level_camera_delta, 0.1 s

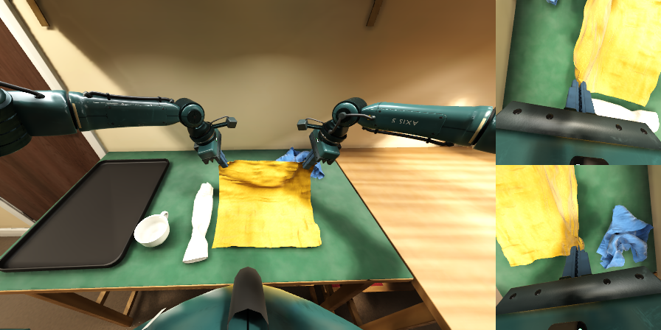R 198 366 439, -24 95 19, 5 -18 98, 2. L -80 364 444, 32 93 19, 6 19 -98, 2. Base. Head 0 40. Camera 1309, 0 64 77, 100 0 0

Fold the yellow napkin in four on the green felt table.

R499497477503501500498 L498498477503499500499
